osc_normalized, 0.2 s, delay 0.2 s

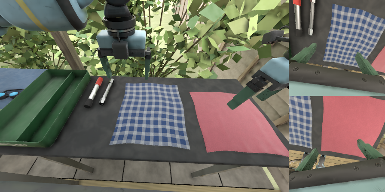R 421 -279 989, 3 9 -100, 35 -93 -8, 110. L 494 71 1009, 0 0 -100, 0 -100 0, 110. Base. Head 3 49. Camera 219 4 1219, 66 3 -75, 5 -100 0

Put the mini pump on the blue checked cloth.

[0.006, 0.031, 0.027, -0.037, 0.012, -0.151, -1.00, 0.000, 0.000, 0.000, 0.000, 0.000, 0.000, -1.00, 0.000, 0.000, 0.000, 0.000, 0.000]
